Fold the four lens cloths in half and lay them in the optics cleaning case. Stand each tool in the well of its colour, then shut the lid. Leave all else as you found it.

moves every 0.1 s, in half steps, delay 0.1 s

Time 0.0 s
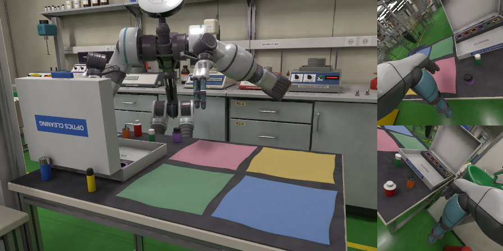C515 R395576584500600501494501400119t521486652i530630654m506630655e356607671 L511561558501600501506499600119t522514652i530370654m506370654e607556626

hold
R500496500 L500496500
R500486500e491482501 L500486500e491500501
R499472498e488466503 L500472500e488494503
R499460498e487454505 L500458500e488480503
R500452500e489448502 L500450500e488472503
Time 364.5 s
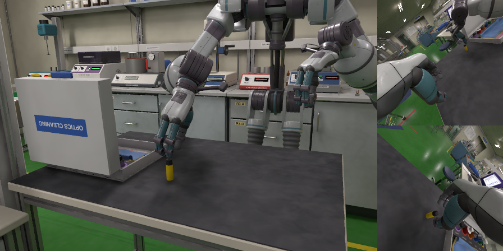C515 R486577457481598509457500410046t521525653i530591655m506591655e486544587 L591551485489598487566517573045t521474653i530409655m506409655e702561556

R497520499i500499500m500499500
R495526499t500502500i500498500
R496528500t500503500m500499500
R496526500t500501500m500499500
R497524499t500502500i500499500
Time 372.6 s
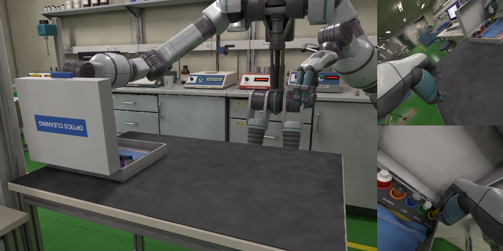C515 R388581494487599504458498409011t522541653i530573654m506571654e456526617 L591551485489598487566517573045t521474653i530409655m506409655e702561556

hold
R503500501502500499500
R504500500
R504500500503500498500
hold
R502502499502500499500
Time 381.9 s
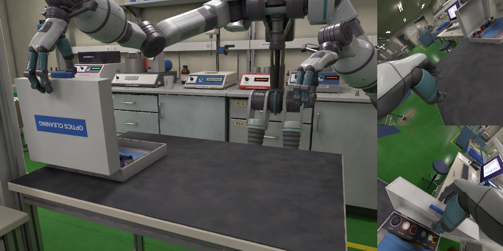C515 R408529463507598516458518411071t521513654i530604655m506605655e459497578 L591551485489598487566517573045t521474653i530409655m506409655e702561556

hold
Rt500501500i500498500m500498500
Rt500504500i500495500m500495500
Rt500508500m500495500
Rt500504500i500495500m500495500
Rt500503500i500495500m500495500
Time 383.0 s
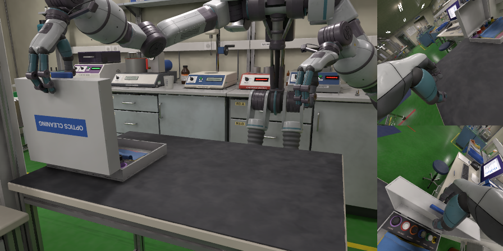C515 R408529463507598516458518411053t522521654i530594655m506594655e459498578 L591551485489598487566517573045t521474653i530409655m506409655e702561556

Rt500500499i500501500
Rt500499500m500501500
Rm500501500
R501500502
R503500510498500501500e489508521
R508498518494500501500
R512498532490500503500
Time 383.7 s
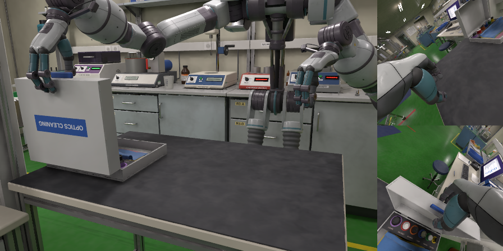C515 R409529463507598516458517411052t521522653i530594654m506594654e458498579 L591551485489598487566517573045t521474653i530409655m506409655e702561556

R518498543485500506500t500499500
R523502554483500507500
R527504561481500507500
R528508563481500507500
R525510557482500506500i499499500
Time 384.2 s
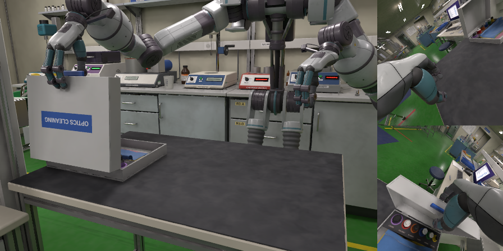C515 R414529474500600502458502409053t521521653i530595654m506595655e452511601 L591551485488598487566517573045t521474653i530409655m506409655e702561556

R516508535490500503500
R505506513
hold
hold
R500500500
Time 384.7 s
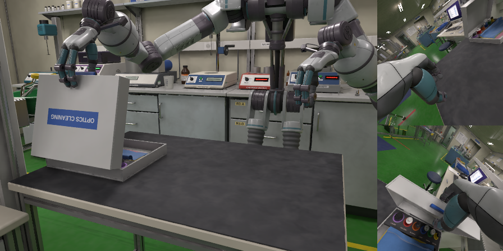C515 R417530482497600494458493410053t521521653i529595655m506595655e451516614 L591550485489598487566517573045t521474653i530409655m506409655e702561556

hold
Ri501499500
R501498502
hold
R500498500
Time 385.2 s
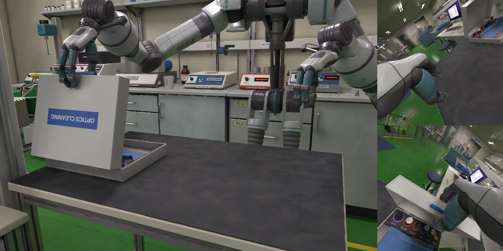C515 R417530482497600494458493410053t521521653i530595655m506595655e451516614 L591551485489598487566517573045t521474653i530409655m506409655e701561556

hold
hold
R502502508497500502500t500499500i500501500m500501500
R507504517492500502500
R513508530489500504500i500501500m500501500
R517514541487500505500t500499500i500501500m500501500
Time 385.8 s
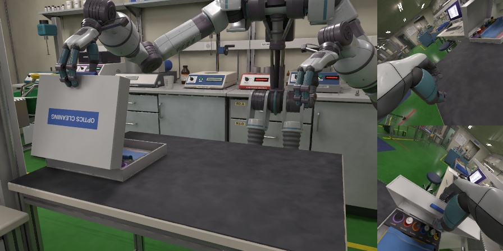C515 R418530483496600491458490410055t521521653i530596655m506596655e451517617 L591551485489598487566517573045t521474653i530409655m506409655e702561556

R522518550485500506500
R523522551483500507500t500499500i499500500
R524526553482500508500e505516599
R524530553480500509500t500499500
R524532553479500508500
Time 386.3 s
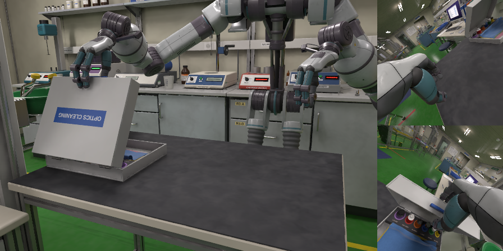C515 R423535495489597477459474413057t521520653i529597655m506597655e451523639 L591551485488598487566517573045t521474653i530409655m506409655e702561556

R525536550481500507500t500499500m500501500
R524540549482500508500
R521542548480500509500t500499500i501500500
R520546546480500509500
R520548542480500509500t500499500i501501500
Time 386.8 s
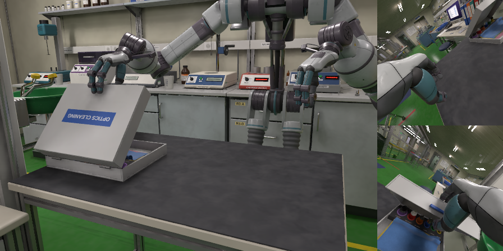C515 R429543508481589459462455419059t521519653i529598655m506598655e459529663 L591551485488598487566517573045t521474653i530409655m506409655e702561556

R518550538480500509500
R517552536480500509500t500499500
R517554536480500509500i499500500
R513556534480500509500t500499500m500501500
R511556531482502508500
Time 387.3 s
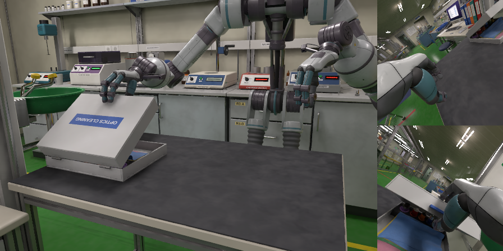C515 R434555517474578444467438429060t521518653i530599655m506599655e477544678 L591551485488598487566517573045t521474653i530409655m506409655e702561556

R511554526482502508500t500499500i500501500
R510552522483500507500
R507550517485500506500
R505542513487500505500
R504534511489500504500
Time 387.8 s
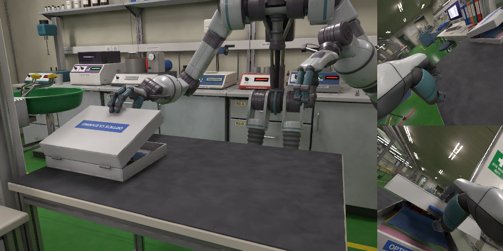C515 R437568524468566432472425440062t521517653i530600655m506600655e498558683 L591551485488598487566517573045t521474653i530409655m506409655e702561556

R503518505i500499500
hold
hold
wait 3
R499502498
hold
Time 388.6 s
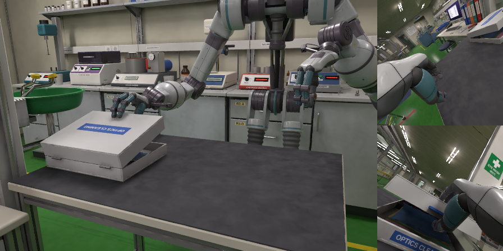C515 R438572525467562429474421444062t521517653i530599655m506600655e505561683 L591551485489598487566517573045t521474653i530409655m506409655e702561556

hold
hold
R504502507497502502500t501502500i500499500m500499500
R506506515495502503500t501505500i500497500m500498500
R509512520495500503500t501511499i500493499m500496499
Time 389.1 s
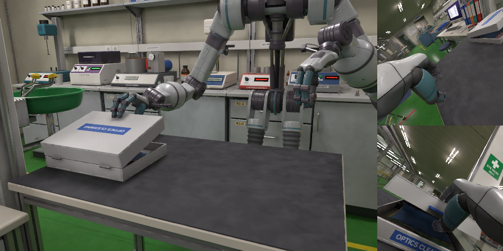C515 R438572525466561428474421445062t521517653i530599655m506600655e506562683 L591551485489598487566517573045t521474653i530409655m506409655e702561556

R509514520t501510499i500493499
R509518520497500502500t501512498i500491499m500496499
R509522520494500501500t500513498i500491499m500496499
R508524518494500501500t500514498i500488499m500493499
R505524513495500503500t500508499i500491499
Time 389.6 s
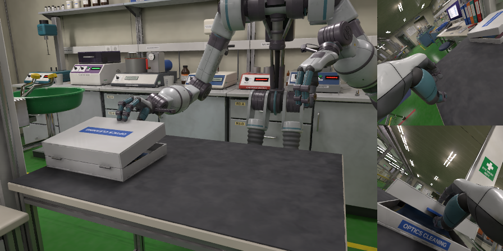C515 R441577531465557425475418449043t522530652i530593654m506594653e514564686 L591551485489598487566517573045t521474653i530409655m506409655e702561556

R505524509495500503500t500503500i500493499m500496500
R504524507495500503500t500501500i500495499m500497500
R503520505495500503500t499500500i500497500m500498500
R503518505497500502500t499498500i500497500m500499500
R500518504498500501500t500497500i500497500
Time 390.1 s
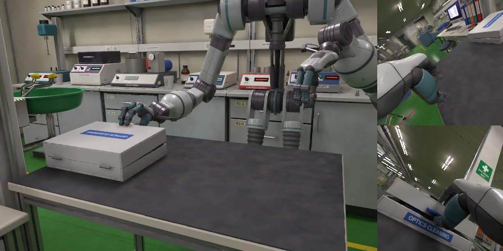C515 R441582532463551422478414454044t522529653i530594655m505594654e520567684 L591551485489598487566517573045t521474653i530409655m506409655e702561556

R499518503i500497500
R500514500500500500500t500494501i500497500m500497500
hold
Ri500494499m501495499
Rt500499500i500493499m501493499
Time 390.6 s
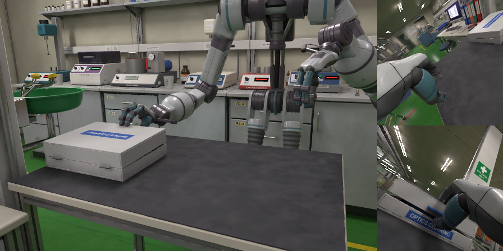C515 R442583533463549421479413456055t521522654i530598655m506598655e522568684 L591551485489598487566517573045t521474653i530409655m506409655e702561556

Ri501492499m501492499
R497512499i501491499
R499514498m500491499
R499516498i500490499
R499516498m500491499
R499516498i500490499m500491498
R499516498
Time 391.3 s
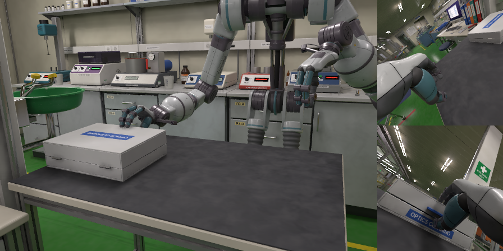C515 R441584533462549421479413456053t521522653i530596655m506596655e522568683 L592551485489598487566517573045t521474653i530409655m506409655e702561556

Ri499491499
hold
Rm501492498
Rm501491498
hold
Ri500490498
Rt500498500i500492499m500493499
R500508500
R501502502t500498500i500493499
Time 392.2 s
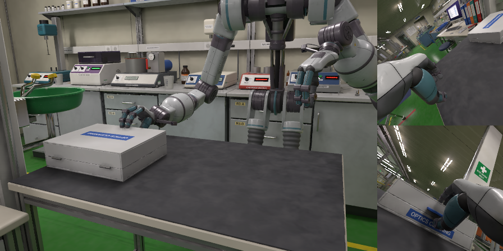C515 R441585533462548421480412456052t521522653i530594654m506595654e522568683 L592551485489598487566517573045t521474653i530409655m506409655e702561556

R500492504t500498500i500494499m500495498
R502484508
R505480513t500496500i500501500m500501499
R507478517t501500500i500502500m500503501
R510480522t500498500i500508501m500508502
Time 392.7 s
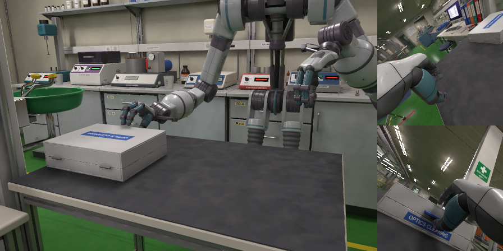C515 R442581535463550422479413455052t521518653i530591654m506592653e522567686 L591550485489598487566517573045t521474653i530409655m506409655e701561556

R513478525t500501500i500505501m500504501
R513474530503500498500t500497500i500507500m500506500
R515468533505500497500t501500500i500501500m500501500
R516460535509500495500t500497500i500504500m500504500
R518458534513500495500t500499500i500501500m500501500
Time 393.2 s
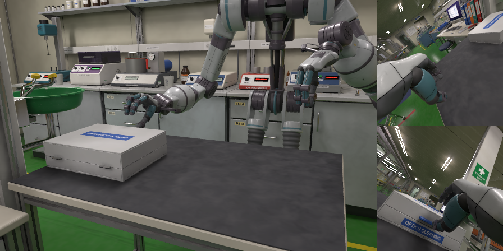C515 R446573542464553423477415453061t522518653i530598655m506599654e523563695 L591550485488598487566517573045t521474653i530409655m506409655e701561556

R515456533513500495500t500496500i500504500m500504500
R514458531513500495500t500499500i500501500m500501500
R515458529512500493500t500496500i500504500m500504500
R514458527512500493500t500499500i500501500m500501500
R511460526515500494500t500495500i500504500m500504500
